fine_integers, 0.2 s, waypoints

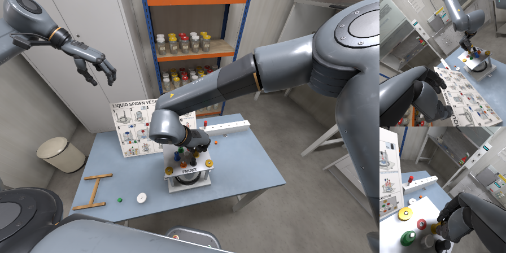R 411 40 221, 0 -2 -100, 59 -81 2, 7, tips 17 34 123, 24 56 124, 6 60 124, -14 43 56. L 520 420 413, 0 0 -100, -34 94 0, 40, tips 16 -18 123, 26 -75 125, 6 -75 125, -13 -40 67. Base. Head 10 48. Camera 124 13 671, 66 12 -74, 18 -98 0
41146,3982,22097,29676,9729,-100,699,1654,3428,12291,2432,5604,12377,560,5950,12386,-1357,4289,5612,52002,42025,41290,-5429,30926,-30,3992,1648,-1835,12337,2607,-7474,12471,560,-7481,12490,-1313,-4043,6652,0,0,0,1790,8385

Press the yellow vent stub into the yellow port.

41098,3945,20288,29692,9788,-250,0,2161,6716,10702,2334,4079,11708,560,4287,11579,-1346,4294,5604,52265,42079,41170,-5436,30953,-30,4034,1659,-1755,12318,2594,-7485,12470,560,-7476,12494,-1332,-4041,6663,0,0,4,1785,8386
